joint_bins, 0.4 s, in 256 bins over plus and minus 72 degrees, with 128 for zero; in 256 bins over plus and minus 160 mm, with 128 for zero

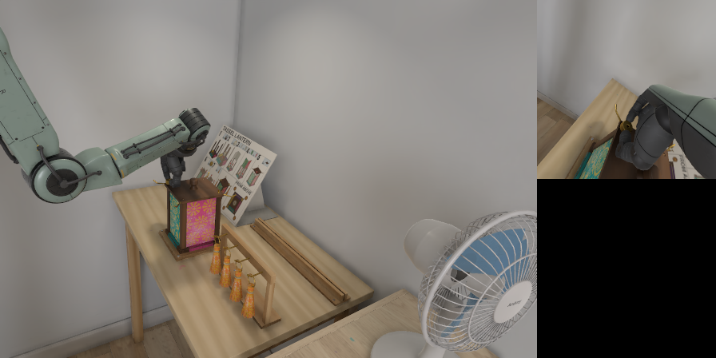R joints -24 13 96 39 -96 -69, 459 312 192, -1 4 -100, -19 98 4, 8, tips 22 36 128, 24 75 130, 8 53 80, -14 49 72. Torso joints 819. Base. Camera 340 -715 660, 37 84 -39, 93 -36 10

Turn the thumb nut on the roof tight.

122 113 148 105 155 178 0 128 131 127 129 127 128 128 129 125 128 129 126 128 128 128 128
